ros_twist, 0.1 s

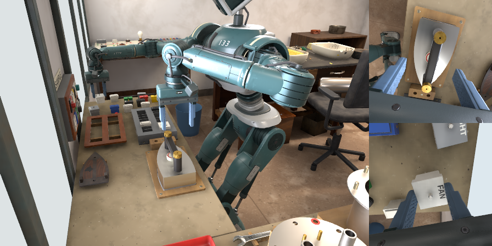R 570 -405 68, 2 -1 -100, 100 8 2, 44. L 400 297 195, 0 0 -100, 99 -11 0, 75. Base. Camera 649 979 560, -33 -83 -45, -93 37 0

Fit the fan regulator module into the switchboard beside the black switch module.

right_twist: {linear: {x: -0.127, y: 0.170, z: 0.102}, angular: {x: -0.01, y: 0.03, z: -0.10}}
right_gripper: {position: 0.036}
left_twist: {linear: {x: 0.000, y: 0.000, z: 0.000}, angular: {x: 0.00, y: 0.00, z: 0.00}}
left_gripper: {position: 0.075}
cmd_vel: {linear: {x: 0.000, y: 0.000}, angular: {z: 0.00}}
